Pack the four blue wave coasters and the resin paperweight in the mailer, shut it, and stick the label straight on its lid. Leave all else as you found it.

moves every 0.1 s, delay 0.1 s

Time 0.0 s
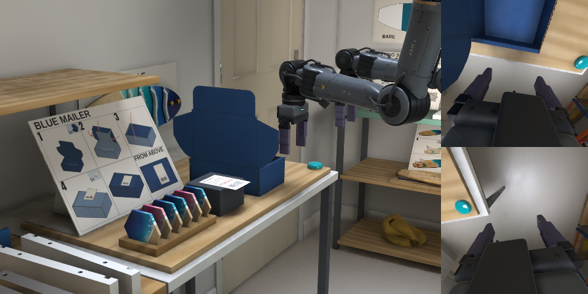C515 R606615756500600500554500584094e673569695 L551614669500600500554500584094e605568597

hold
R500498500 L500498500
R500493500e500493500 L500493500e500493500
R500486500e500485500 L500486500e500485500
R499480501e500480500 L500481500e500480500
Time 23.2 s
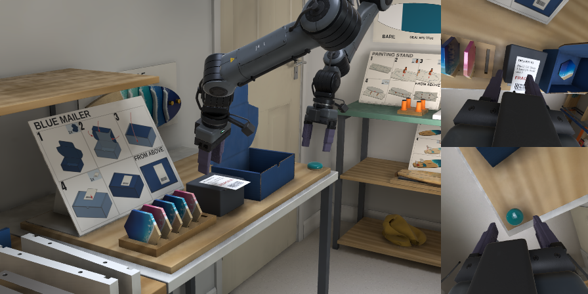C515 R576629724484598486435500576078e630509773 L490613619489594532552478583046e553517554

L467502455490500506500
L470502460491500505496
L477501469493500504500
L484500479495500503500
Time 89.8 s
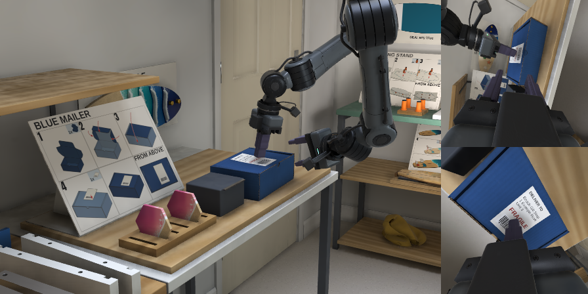C515 R530622677483598504448487584000e609534716 L550609643448530580529594483050e574519555

R498509500
R499503500
R499497500
R496490501
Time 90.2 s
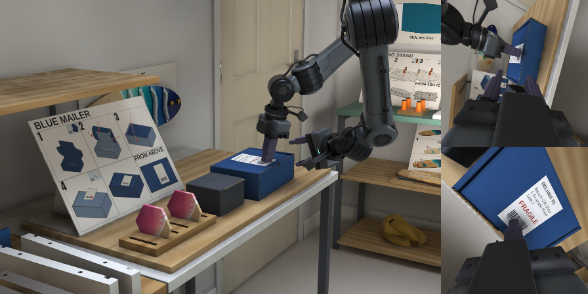C515 R532625676483598504448487584000e609533715 L550609643448530580529594483050e574519556

R483488510
R468492519
R459497524
R462503522
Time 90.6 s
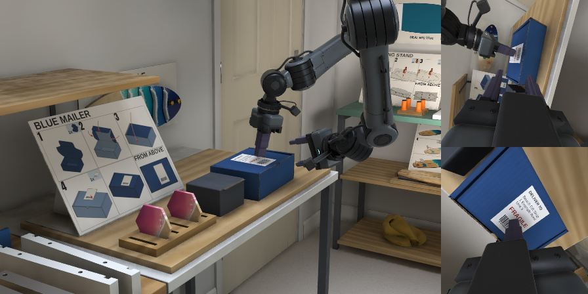C515 R525621680483598504448487584000e606534717 L550609643448530580529594483050e574519555

R478510513
R493513504
R501509499
hold
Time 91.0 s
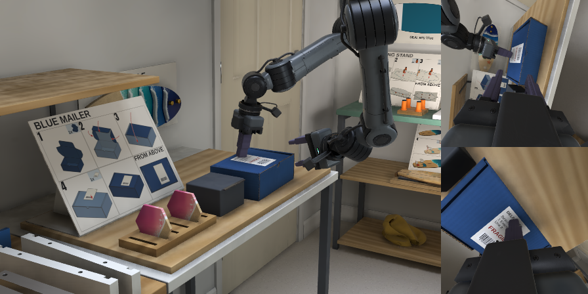C515 R514624686483598504448488584000e599534715 L550609643448530580529594483050e574519555

hold
hold
R501491500
R502476501500500500512
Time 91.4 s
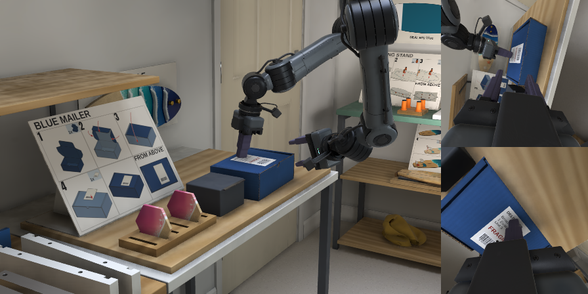C515 R514624686483598504448487584000e599534715 L550609643448530580529594483050e574519556

R509463506
R519458511500500500533
R532461515
R539467519500500500540
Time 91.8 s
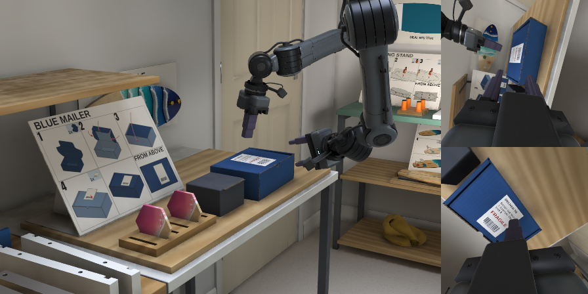C515 R520608689483598504448487584000e605534724 L550609643448530580529594483050e573519555

R540471520500500500540
R537474519500500499538
R529480515
R520486510
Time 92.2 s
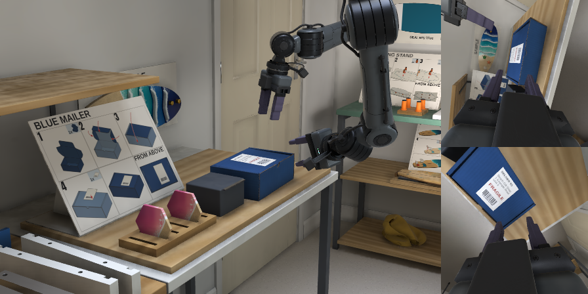C515 R536595698483598504448487584058e616530742 L550609643448530580529594483050e574519555

R511493504
R504498502
hold
R500500500
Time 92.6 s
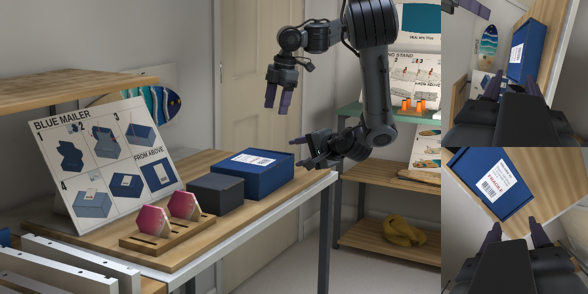C515 R540592700483598504448488584060e618527749 L550609643448530580529594483050e574519555

hold
hold
hold
hold
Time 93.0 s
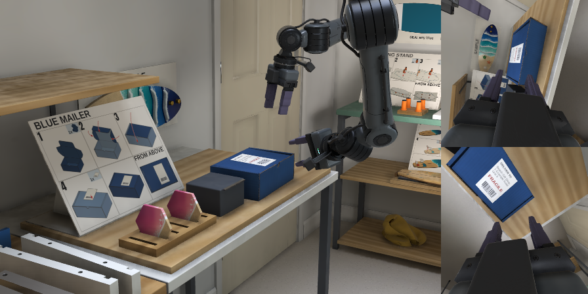C515 R540592700483598504448488584060e617527749 L550609643448530580529594483050e574519555

hold
hold
hold
hold
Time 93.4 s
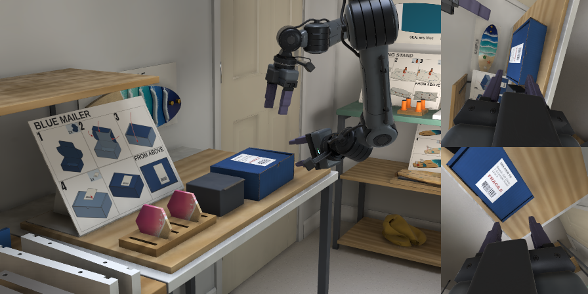C515 R540592700483598504448488584060e617527749 L550609643448530580529594483050e574519555

done
